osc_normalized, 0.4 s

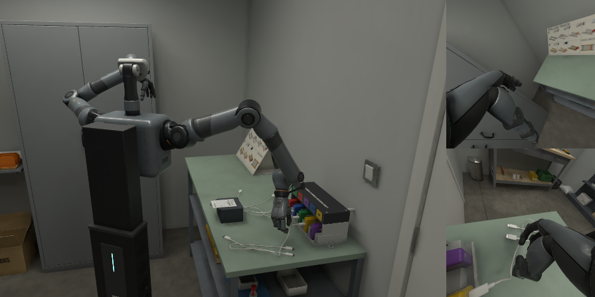R 137 -663 924, 15 -27 -95, -95 23 -22, 12, tips 17 27 108, 26 66 109, 6 44 75, -13 40 66. L 521 208 1385, 0 0 -100, -100 0 0, 96, tips 17 13 122, 29 -106 123, 6 -107 125, -18 -107 121. Base. Camera -1116 -776 1668, 91 29 -30, 31 -95 1

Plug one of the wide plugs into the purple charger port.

[-0.274, 0.101, -0.174, -0.068, 0.105, -0.470, 0.76, 0.000, 0.000, 0.000, 0.000, 0.000, 0.000, 0.000, 0.000, 0.000, 0.000, 0.000, 0.000, 0.000, 0.000, 0.000, 0.000, 0.000, 0.000, -1.00, 0.000, 0.000, 0.000, 0.000, 0.000, 0.000, 0.000, 0.000, 0.000, 0.000, 0.000, 0.000, 0.000, 0.000, 0.000]
